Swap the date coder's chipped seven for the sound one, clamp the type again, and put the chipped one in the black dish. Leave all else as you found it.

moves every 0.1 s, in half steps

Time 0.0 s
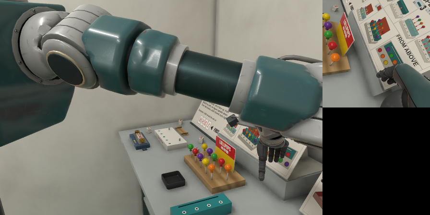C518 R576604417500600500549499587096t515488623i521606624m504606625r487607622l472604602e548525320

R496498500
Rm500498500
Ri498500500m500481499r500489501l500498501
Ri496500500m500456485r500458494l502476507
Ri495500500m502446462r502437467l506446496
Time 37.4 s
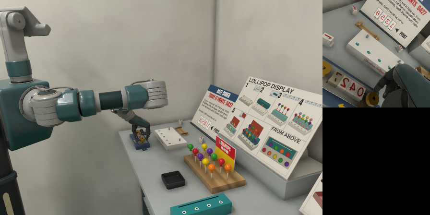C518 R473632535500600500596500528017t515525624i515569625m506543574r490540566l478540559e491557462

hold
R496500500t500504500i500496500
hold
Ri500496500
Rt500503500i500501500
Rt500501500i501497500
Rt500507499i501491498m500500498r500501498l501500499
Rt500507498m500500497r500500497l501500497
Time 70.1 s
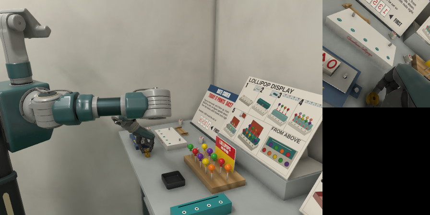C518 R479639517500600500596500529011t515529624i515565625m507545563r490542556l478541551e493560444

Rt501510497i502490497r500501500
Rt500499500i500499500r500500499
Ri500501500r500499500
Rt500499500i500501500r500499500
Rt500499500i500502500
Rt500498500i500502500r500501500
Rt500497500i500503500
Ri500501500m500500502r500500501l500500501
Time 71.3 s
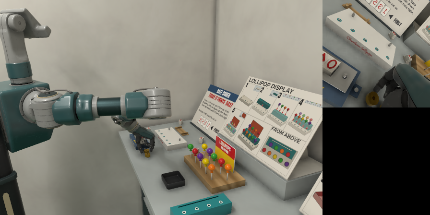C518 R478638517500600500596500529017t514525624i515569625m507544570r490540562l478539555e493560444

R498464504m500500502r500500502l500500502
R495442512502500500500m499500502r500500502e498470498
R485440531504500500500r500500502e499466516
R477454558506500502500m500500502r500500502l501500502
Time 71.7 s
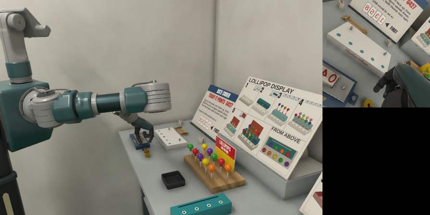C518 R477628522500600502596500529017t514525624i515569625m506544573r490540564l478539557e493554445

R471476580508500503500r500500502
R469490588510500503500m500499501r500500502
R467498588512500503500m500499501l500500501
R469500586512500503500
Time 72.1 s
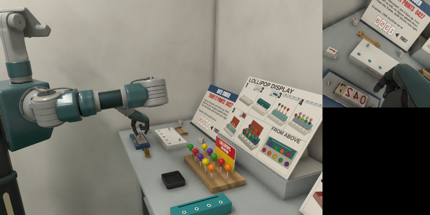C518 R471626541497600509596500529017t514525624i515569625m506543574r490540566l479539559e491554460

R474508568510500503500
R483522541
R491522517504500500500
R496512506
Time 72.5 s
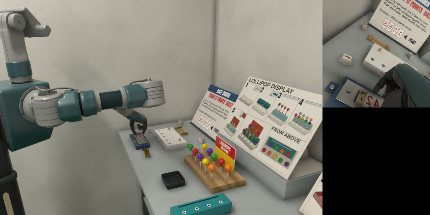C518 R468629549496599513596500528017t514525624i515569625m506543574r490540566l479539560e488558469

hold
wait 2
Rt500496501i499505501
Rt500485502i499517502
Rt501473501i500528500
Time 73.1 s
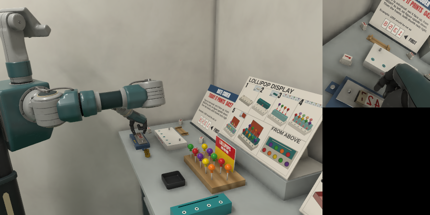C518 R468630550496599513596500528021t514522625i515573626m506543574r490540566l479539560e488558469

Rt501470498i501528497
Rt501479496i501518496
hold
Rt500496499
